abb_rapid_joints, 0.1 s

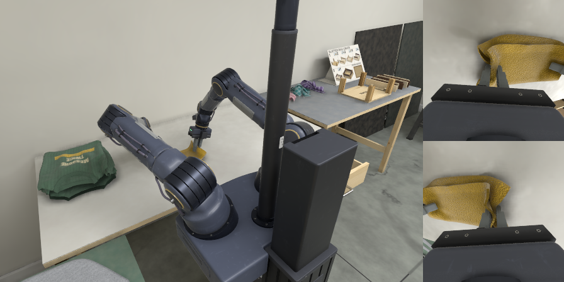R joints -18 73 -39 64 44 56 -23, 610 -121 855, 0 30 -95, -1 -95 -30, 11. L joints 9 72 25 62 -33 53 20, 613 81 855, 0 -30 -95, -1 -95 30, 13. Torso joints 591. Base. Camera -435 450 1589, 73 -47 -50, -55 -83 -3
T_ROB_R: MoveAbsJ [-17.7,73.5,-39.4,64.1,43.8,56.0,-23.1], vmax, fine, tool0;
T_ROB_R: g_MoveTo 11.3;
T_ROB_L: MoveAbsJ [9.3,71.8,24.7,61.9,-33.4,52.9,19.8], vmax, fine, tool0;
T_ROB_L: g_MoveTo 13.0;
Set_torso [591.1];
Set_base [0.0,0.0,0.0];

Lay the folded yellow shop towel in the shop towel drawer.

T_ROB_R: MoveAbsJ [-20.8,70.7,-41.4,65.1,41.5,57.8,-20.2], vmax, fine, tool0;
T_ROB_R: g_MoveTo 5.5;
T_ROB_L: MoveAbsJ [7.4,68.7,24.3,62.4,-32.8,55.8,21.3], vmax, fine, tool0;
T_ROB_L: g_MoveTo 7.7;
Set_base [0.0,0.1,0.0];
